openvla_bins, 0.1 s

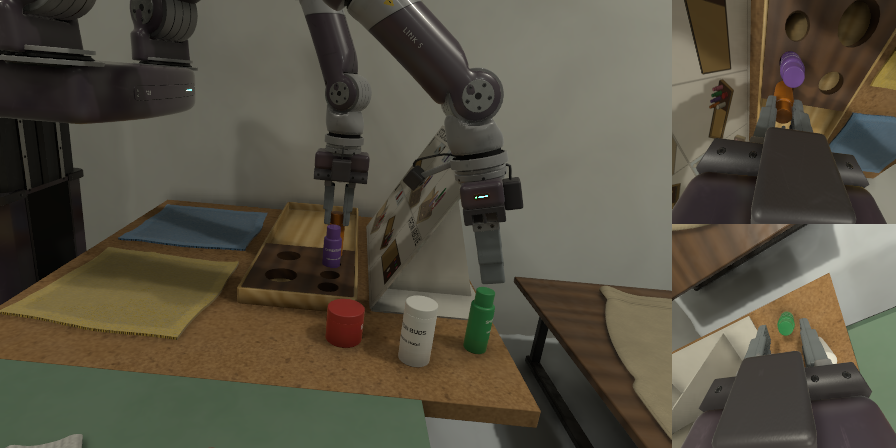R 209 57 605, 20 96 22, -31 27 -91, 44. L 2 -13 843, -9 95 31, -100 -10 2, 24. Base. Camera 1134, 8 -95 -31

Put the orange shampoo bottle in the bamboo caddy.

128 128 128 128 128 128 119 128 130 128 128 128 128 48 128 128 128
